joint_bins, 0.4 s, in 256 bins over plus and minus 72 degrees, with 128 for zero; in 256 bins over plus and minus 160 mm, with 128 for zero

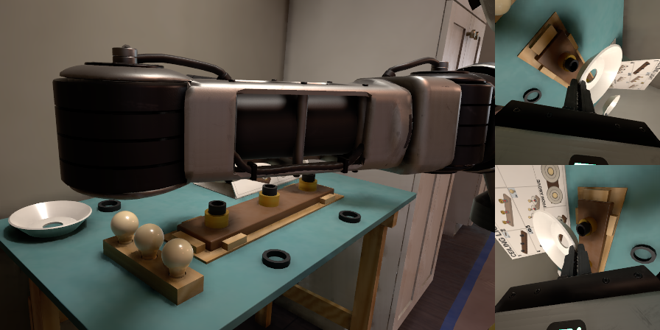R joints 52 55 -42 112 64 -68 105, 532 -204 173, 60 36 -72, -63 -36 -69, 4. L joints 85 83 -86 125 -94 46 -85, 445 250 173, 54 -43 -72, 57 -44 69, 4. Torso joints 333. Base. Camera -144 591 367, 79 -56 -25, -57 -82 6

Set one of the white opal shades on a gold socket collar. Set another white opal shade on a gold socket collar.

117 128 124 124 122 141 126 1 116 126 120 124 118 112 128 0 126 128 128 128
